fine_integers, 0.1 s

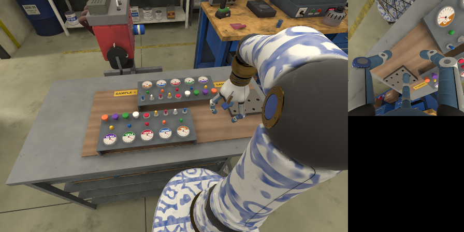R 369 -112 1058, 0 0 -100, 95 32 0, 69, tips 0 -43 147, 37 21 147, -37 22 147. Base. Camera 13 140 1542, 60 -9 -80, -14 -99 0
36943,-11242,105838,-18245,-25519,22,6936,0,-4272,14663,3705,2116,14679,-3674,2166,14674,0,0,0

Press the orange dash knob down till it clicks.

done
